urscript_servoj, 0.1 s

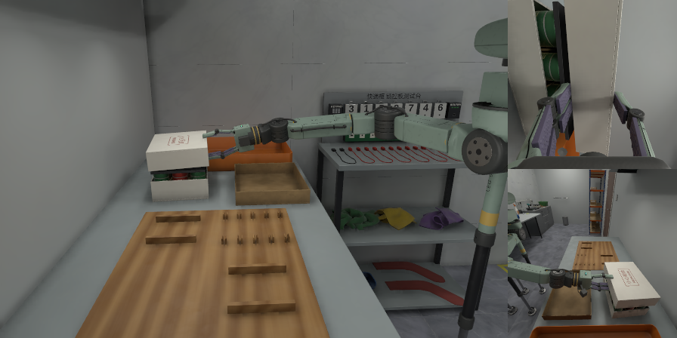R joints 76 92 -97 67 -14 14 15, 933 -417 146, 98 8 -19, 18 4 98, 61. Torso joints 585. Base. Camera 838 803 440, -4 -95 -30, -100 5 -1
servoj([1.3331, 1.5990, -1.7016, 1.1735, -0.2494, 0.2514, 0.2643])
rq_move(125)
set_torso([0.585])
set_base([0.000, 0.000, 0.0000])

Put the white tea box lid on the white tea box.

servoj([1.3307, 1.5939, -1.7069, 1.1749, -0.2560, 0.2455, 0.2569])
rq_move(145)
